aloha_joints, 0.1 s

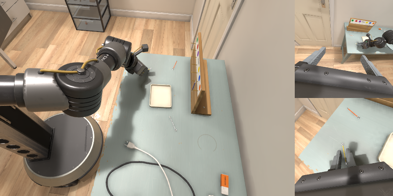R joints 73 0 -101 72 -41 -34 -63, 622 85 17, 51 31 -80, 51 -86 0, 16. L joints 37 98 -23 139 -45 -4 -67, 446 387 330, 70 -36 -62, -46 -89 0, 110. Torso joints 748. Base. Camera 550 -484 642, 8 54 -84, 99 -14 0
[0.637, 1.718, -0.397, 2.430, -0.793, -0.064, -1.176, 1.00, 1.273, 0.001, -1.770, 1.254, -0.708, -0.592, -1.095, 0.15, 0.748, 0.000, 0.000, 0.000]

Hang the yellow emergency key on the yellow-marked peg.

[0.636, 1.717, -0.397, 2.429, -0.795, -0.063, -1.177, 1.00, 1.269, -0.001, -1.774, 1.246, -0.700, -0.590, -1.101, 0.15, 0.748, 0.000, 0.000, 0.000]
